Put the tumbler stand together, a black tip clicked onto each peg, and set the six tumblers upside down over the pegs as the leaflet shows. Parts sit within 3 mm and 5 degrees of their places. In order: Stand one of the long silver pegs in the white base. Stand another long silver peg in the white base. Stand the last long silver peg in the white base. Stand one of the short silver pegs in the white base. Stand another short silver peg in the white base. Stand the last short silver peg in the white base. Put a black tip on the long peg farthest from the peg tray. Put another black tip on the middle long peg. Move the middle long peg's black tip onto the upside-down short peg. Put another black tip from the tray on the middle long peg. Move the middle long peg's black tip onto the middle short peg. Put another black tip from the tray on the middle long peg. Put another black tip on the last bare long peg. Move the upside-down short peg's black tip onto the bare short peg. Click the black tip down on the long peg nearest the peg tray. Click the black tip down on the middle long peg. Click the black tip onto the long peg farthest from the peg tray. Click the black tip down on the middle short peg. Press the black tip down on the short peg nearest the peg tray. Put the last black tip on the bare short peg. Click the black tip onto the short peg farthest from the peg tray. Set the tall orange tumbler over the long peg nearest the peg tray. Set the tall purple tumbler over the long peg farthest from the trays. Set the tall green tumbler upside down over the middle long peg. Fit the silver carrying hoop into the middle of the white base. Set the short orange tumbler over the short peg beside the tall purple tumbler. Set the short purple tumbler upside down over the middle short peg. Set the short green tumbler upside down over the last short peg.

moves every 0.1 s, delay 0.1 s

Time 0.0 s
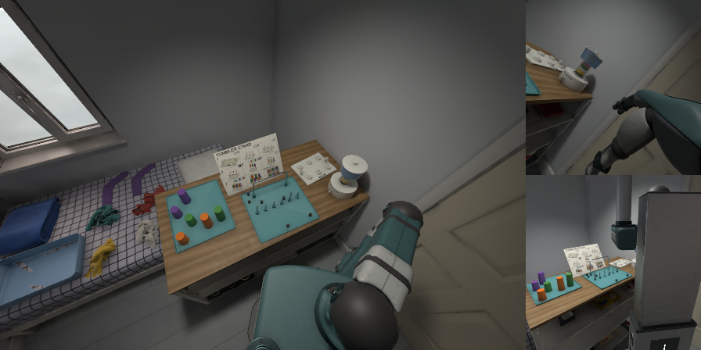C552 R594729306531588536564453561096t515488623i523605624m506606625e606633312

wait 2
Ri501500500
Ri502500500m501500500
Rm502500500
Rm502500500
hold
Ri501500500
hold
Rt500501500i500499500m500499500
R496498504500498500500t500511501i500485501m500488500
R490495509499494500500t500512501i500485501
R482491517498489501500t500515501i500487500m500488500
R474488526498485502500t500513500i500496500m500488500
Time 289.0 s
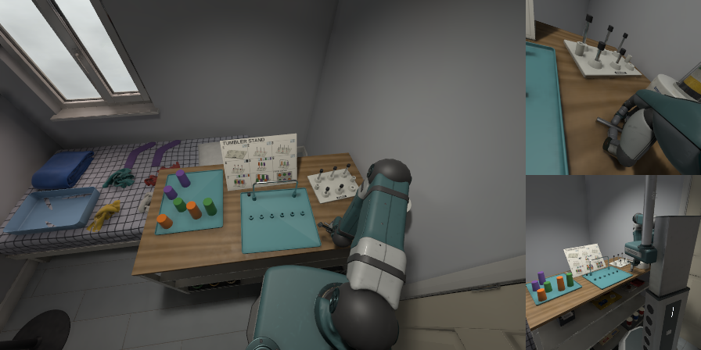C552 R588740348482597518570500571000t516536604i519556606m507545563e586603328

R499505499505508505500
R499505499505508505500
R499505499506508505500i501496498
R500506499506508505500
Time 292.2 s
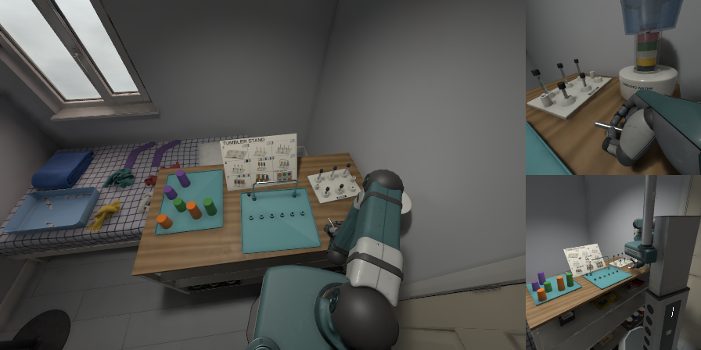C552 R588731349477569569595499533000t517536606i519556608m507544567e587615328

R500497502494495496500
R500496503490493494500
R501495503488490492500
R500496502487489491500m500499501
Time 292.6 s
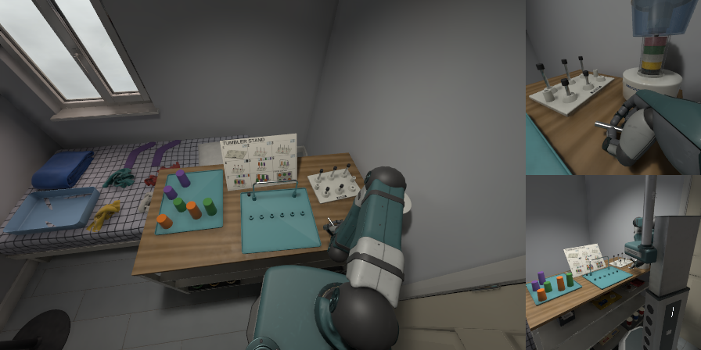C552 R588731350477576561592497539000t517536606i519556608m507544567e587610328

R500498502487488491500
R500499502488488491500
R500499501489487491500
R499499501489487491500
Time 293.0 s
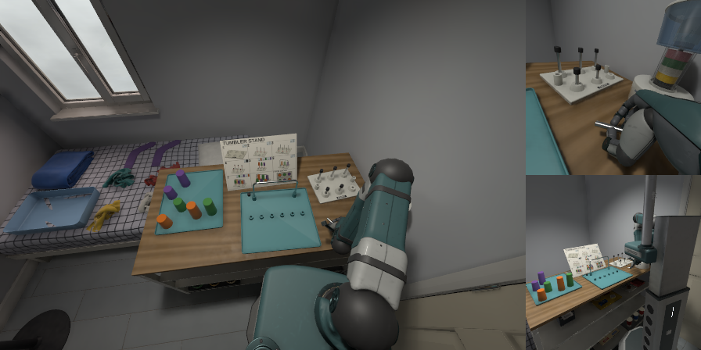C552 R588730350479588542584494555000t517536606i519556608m507544568e586601328

R499499501490487491500
R499499501491486490500
R500499502492486490500
R500499502492486490500
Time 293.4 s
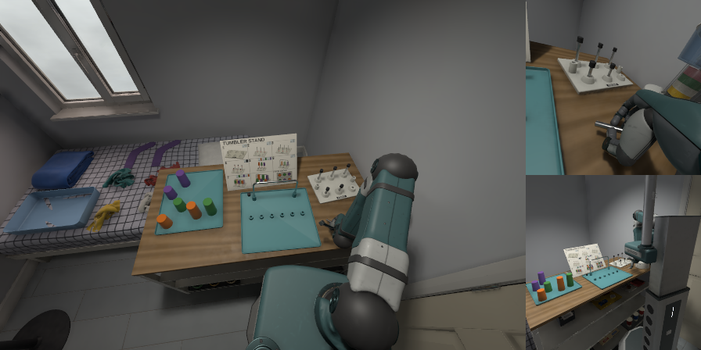C552 R588730349486596525570492571000t517536606i519556608m507543568e585596327

R499499501493486490500
R499499501494485489500
R499500501495485489500
R499500501496486489500
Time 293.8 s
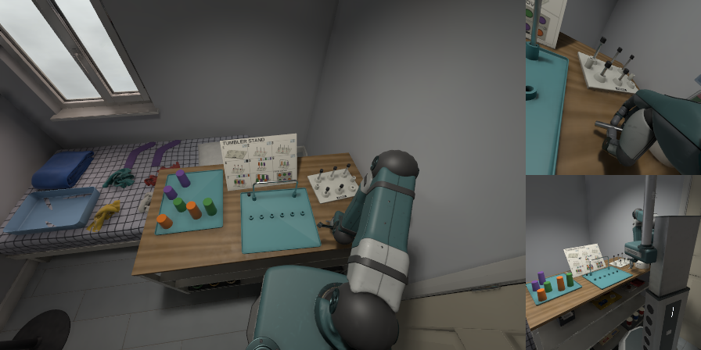C552 R588730349497599513552491585000t517536606i519556608m507543568e583593327

R499499501496485488500
R498499501497485488500
R498500500498486488500
R499500500498486487500
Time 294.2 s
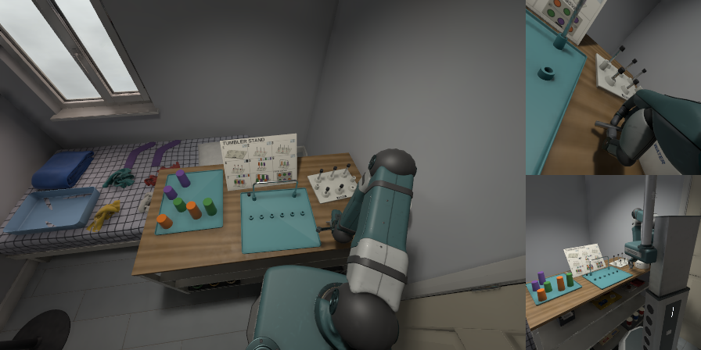C552 R588730350514599508527488595000t517536606i519556608m507543568e581594328

R499500500499486487500
R499500500500487487500
R498500500500487486500
R498500500501487486500
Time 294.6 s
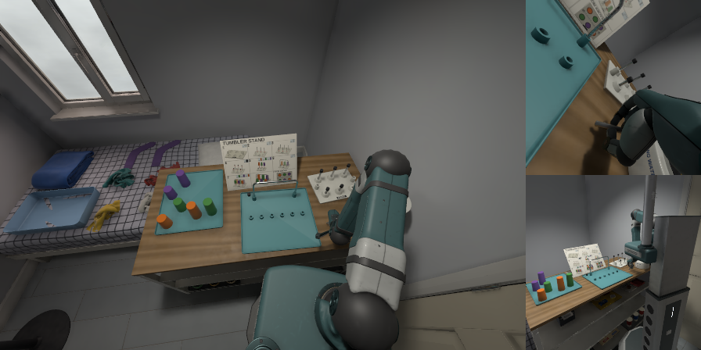C552 R589730350532594511505486599000t517536606i519556608m507543568e580596329

R498500500501488486500
R499500500502488485500
R499500500503488484500
R499500500503489484500
